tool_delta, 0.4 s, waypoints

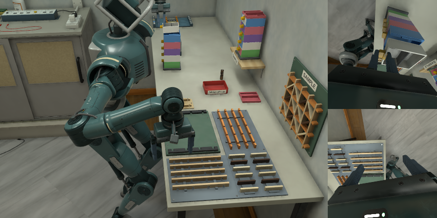R 21 714 740, 1 100 0, -96 1 -26, 110. L -21 679 1796, 4 93 -37, 100 -4 1, 21. Base. Camera 960, -1 59 81, 100 1 0

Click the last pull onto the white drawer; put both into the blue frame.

R500500500 L505500507500500499494 B500500500
